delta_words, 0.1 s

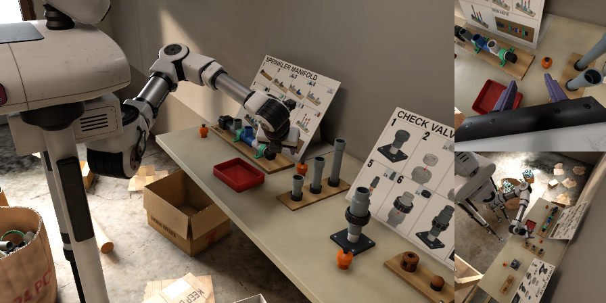R 170 536 1031, 23 74 63, 94 -1 -34, 57. Base. Camera 664, 1 47 88, 100 -1 0

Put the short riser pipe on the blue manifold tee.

R right 3 down 2 near 30 cw 9 B500500500
